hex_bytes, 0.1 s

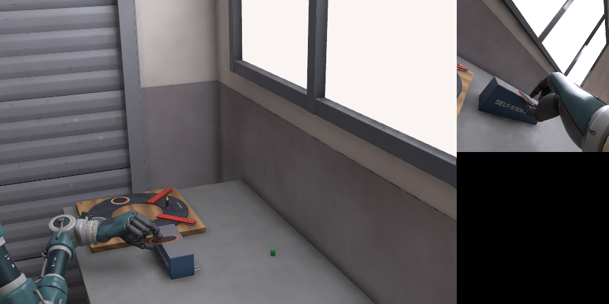R -203 718 1400, 81 59 -2, 59 -81 1, 10, tips 15 29 125, 15 64 125, 7 44 74, -10 40 66, -21 39 59. Base. Camera 783, -1 33 94, 100 2 0

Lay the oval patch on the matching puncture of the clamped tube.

800800800800800800FA58058128008007F3800800800800800800800800800800800800800
